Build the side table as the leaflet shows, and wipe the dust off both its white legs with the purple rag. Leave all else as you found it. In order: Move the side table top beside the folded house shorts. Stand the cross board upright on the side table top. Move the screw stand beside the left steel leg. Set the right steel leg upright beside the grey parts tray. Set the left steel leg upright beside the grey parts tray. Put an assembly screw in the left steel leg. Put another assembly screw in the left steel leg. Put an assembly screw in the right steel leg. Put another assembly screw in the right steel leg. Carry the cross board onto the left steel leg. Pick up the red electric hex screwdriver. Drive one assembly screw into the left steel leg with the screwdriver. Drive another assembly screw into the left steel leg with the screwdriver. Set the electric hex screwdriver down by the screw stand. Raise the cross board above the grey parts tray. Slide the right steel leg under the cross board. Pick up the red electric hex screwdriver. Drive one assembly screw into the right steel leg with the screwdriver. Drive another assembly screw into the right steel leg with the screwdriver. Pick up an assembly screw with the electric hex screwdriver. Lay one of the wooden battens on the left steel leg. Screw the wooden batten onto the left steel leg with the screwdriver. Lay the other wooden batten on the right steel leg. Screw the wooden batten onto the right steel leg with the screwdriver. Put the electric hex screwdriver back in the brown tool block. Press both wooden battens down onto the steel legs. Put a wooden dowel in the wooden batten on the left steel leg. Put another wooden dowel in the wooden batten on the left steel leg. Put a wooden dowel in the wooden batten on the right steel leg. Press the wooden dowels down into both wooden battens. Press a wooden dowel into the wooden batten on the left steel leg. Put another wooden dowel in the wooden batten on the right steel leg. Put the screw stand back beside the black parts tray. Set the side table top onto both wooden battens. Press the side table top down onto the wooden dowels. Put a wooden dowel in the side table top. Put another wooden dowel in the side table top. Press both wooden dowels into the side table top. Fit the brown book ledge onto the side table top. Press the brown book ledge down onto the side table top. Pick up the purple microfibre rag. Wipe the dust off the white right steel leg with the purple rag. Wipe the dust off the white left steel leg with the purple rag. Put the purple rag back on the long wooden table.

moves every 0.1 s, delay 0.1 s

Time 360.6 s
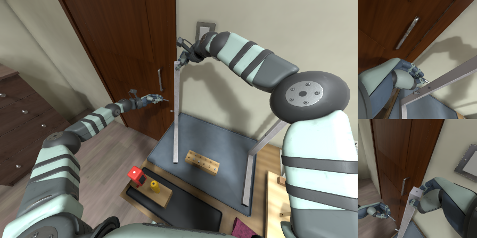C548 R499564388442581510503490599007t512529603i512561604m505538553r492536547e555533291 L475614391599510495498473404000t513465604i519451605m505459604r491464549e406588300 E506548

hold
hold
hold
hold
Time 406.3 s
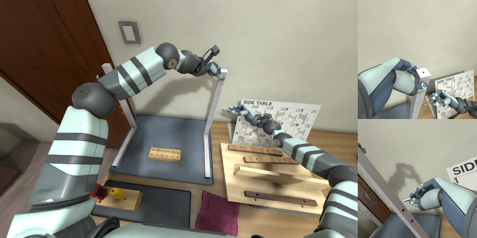C548 R569612367401509511510492599000t512533604i519543605m505541604r492536547e615587271 L546566370582557490488500401021t512478604i519445605m505445605r492464547e448550310 E506548

hold
hold
hold
hold
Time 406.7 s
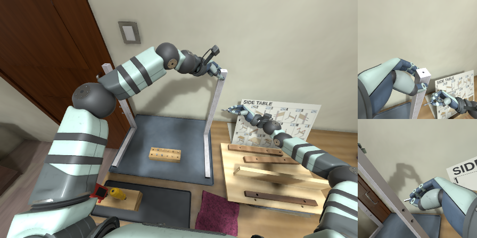C548 R569612367401509511510492599000t512533604i519543605m505541604r492536547e615587271 L546566370582557490488500401021t512478604i519445605m505445605r492464547e448550310 E506548

hold
hold
hold
hold
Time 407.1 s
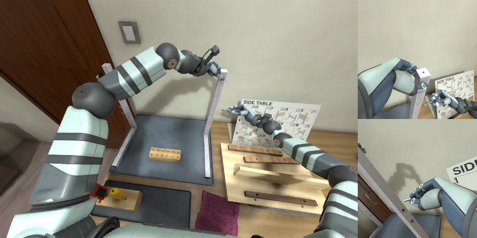C548 R569612367401509511510492599000t512533604i519543605m505541604r492536547e615587271 L546566370582557490488500401021t512478604i519445605m505445605r492464547e448550310 E506548

hold
hold
hold
hold
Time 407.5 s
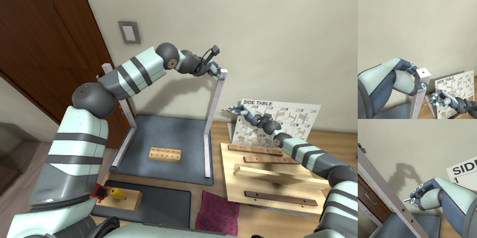C548 R569612367401509511510492599000t512533604i519543605m505541604r492536547e615587271 L546566370582557490488500401021t512478604i519445605m505445605r492464547e448550310 E506548

hold
hold
hold
R498502499
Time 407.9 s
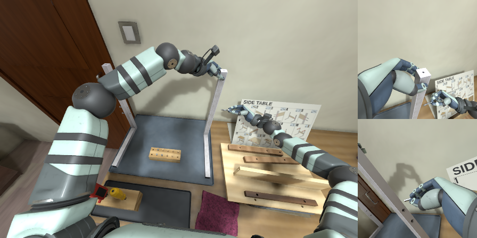C548 R569612367401509511510492599000t512533604i519543605m505541604r492536547e615587271 L546566370582557490488500401021t512478604i519445605m505445605r492464547e448550310 E506548

R497506499500499501500
R496515499501498503500
R495523500501498505500
R493529500500497505500
